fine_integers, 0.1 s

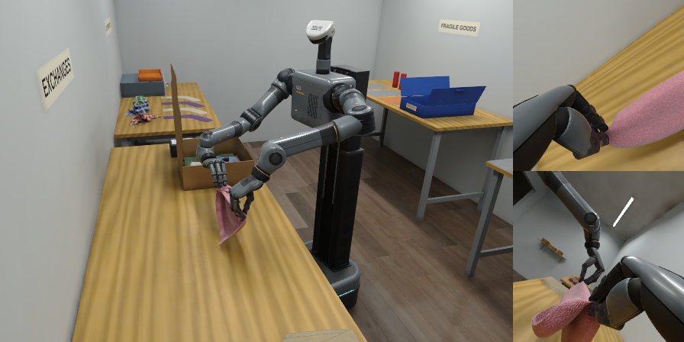R 650 194 198, 12 76 -64, 11 64 76, 0, tips 16 34 123, 24 49 124, 6 49 125, -13 48 121. L 687 418 199, 0 0 -100, -99 15 0, 0, tips 17 -34 123, 24 -50 125, 6 -49 125, -13 -48 121. Base. Camera 1207 1431 860, -45 -79 -41, -87 49 1
65028,19403,19797,2317,27879,12970,0,1623,3437,12278,2364,4896,12432,560,4865,12513,-1261,4760,12120,68725,41842,19877,20438,-23795,15,0,1720,-3386,12287,2369,-4961,12467,560,-4857,12453,-1260,-4750,12111,0,0,0

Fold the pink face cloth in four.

65136,19341,18046,2275,27985,12611,0,2136,6637,10791,2157,2826,11320,560,3766,11881,-1305,4750,12121,68534,41896,18647,20499,-23832,47,0,2137,-6629,10776,2162,-2775,11339,560,-3809,11824,-1308,-4824,12105,6,0,3
